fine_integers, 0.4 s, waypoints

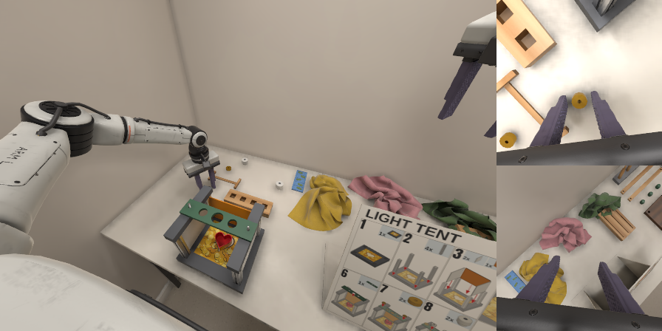R 604 -266 414, 20 -27 -94, -79 -61 0, 69. L 527 375 15, 0 0 -100, -86 51 0, 43. Base. Head 22 41. Camera 148 31 564, 70 28 -66, 37 -93 0
60395,-26640,41421,26446,-13046,4618,6913,52670,37463,1486,15588,-27247,-5,4307,0,0,0,3831,7172

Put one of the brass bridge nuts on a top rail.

60397,-26639,41419,26445,-13047,4617,6913,52665,37449,1507,15579,-27259,-5,1,-7,-1,-3,3822,7167
